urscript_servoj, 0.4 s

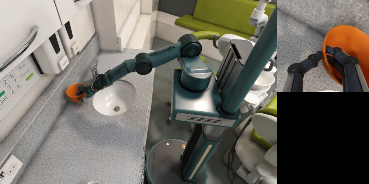R joints 74 -87 103 21 -41 2 108, 696 -3 96, 79 16 -59, 41 -85 33, 0, tips 0 -6 121, 10 8 123, -10 7 122. Torso joints 880. Camera 224 627 834, 12 -70 -70, -99 -16 0
servoj([1.2913, -1.5150, 1.8062, 0.3679, -0.7220, 0.0290, 1.8914])
rq_move(255)
set_thumb([0.000, -0.006, 0.121])
set_index([0.010, 0.008, 0.123])
set_middle([-0.010, 0.007, 0.122])
set_torso([0.880])

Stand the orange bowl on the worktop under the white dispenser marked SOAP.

servoj([1.1057, -1.3030, 1.8854, 0.3029, -0.7182, 0.0123, 1.8819])
set_thumb([0.000, 0.016, 0.107])
set_index([0.010, -0.013, 0.111])
set_middle([-0.010, -0.012, 0.112])
